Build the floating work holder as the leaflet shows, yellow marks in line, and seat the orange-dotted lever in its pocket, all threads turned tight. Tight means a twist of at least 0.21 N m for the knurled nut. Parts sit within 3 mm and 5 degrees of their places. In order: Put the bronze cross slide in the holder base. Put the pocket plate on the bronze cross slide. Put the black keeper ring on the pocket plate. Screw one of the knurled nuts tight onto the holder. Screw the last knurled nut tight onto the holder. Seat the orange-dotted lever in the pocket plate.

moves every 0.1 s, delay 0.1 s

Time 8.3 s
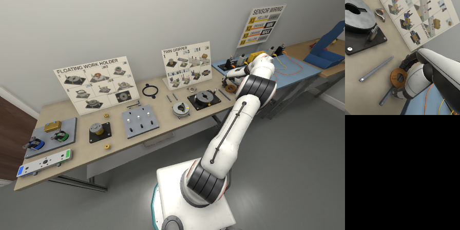C552 R616648444522597509435507576075t522514677i534611678m509610678r486557594l470555585e570565332

Rt501532496i498486498m500487496r500500496l501501496
Rt502536494i498483497m500484495r500500496
Rt502537494i498480497m500481496r500500496l501501496
Rr500500496
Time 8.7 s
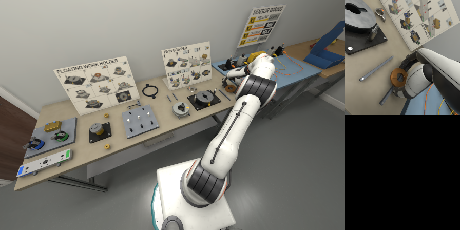C552 R616648443522597509435507576071t521518676i534610678m509609677r486557590l470556581e570565332

Rr500501496l501501497
Rm500482495r500501496l500501497
hold
Rt503537493r499501496l500501497
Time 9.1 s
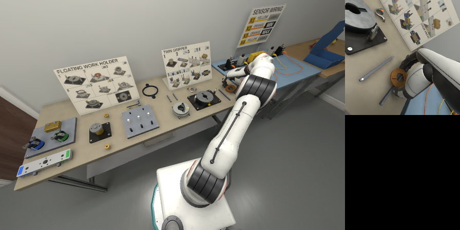C552 R616648444522597509435507576070t521517677i534609678m509608678r486558585l470558576e570565332

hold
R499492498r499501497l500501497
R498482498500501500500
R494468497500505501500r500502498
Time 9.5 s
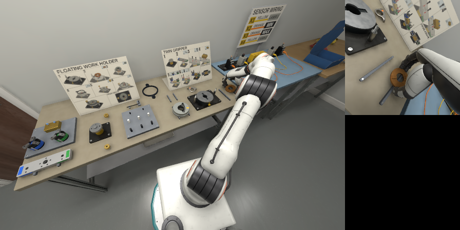C552 R616646443522597509435507576070t522517677i534609678m509608678r486559581l469559573e570565332

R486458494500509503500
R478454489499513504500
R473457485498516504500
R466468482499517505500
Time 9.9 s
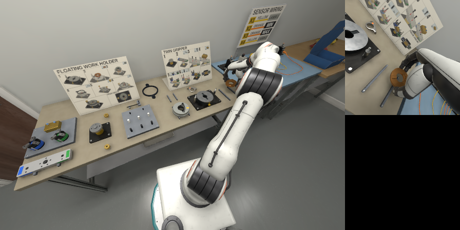C552 R609630440518598505448505585070t522517677i534609678m509608678r486560580l469559573e564556327

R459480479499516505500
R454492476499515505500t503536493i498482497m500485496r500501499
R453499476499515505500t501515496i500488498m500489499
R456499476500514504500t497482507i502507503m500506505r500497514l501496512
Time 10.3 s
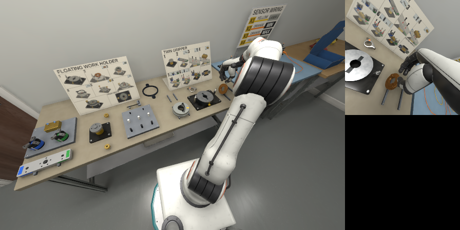C552 R592623431512599501470503595013t524555670i532589675m509590673r486561579l469559572e552541314

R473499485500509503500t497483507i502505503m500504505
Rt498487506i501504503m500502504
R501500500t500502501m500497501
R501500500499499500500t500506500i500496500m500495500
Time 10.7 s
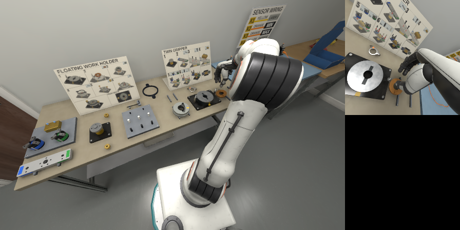C552 R582623426509600500481502598028t521541676i534592678m509591678r486557593l470555584e544535305

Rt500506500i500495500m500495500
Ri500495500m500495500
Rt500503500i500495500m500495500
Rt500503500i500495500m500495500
